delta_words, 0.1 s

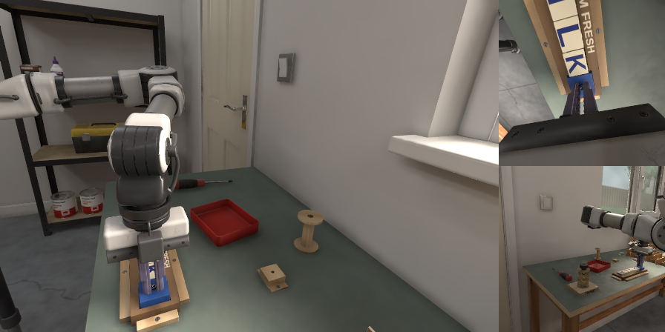R -139 327 329, 0 100 1, 91 0 42, 8. Base. Camera 1170, 2 34 94, 100 -5 0

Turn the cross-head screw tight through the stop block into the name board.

R tipaway 0 open 15 B500500500
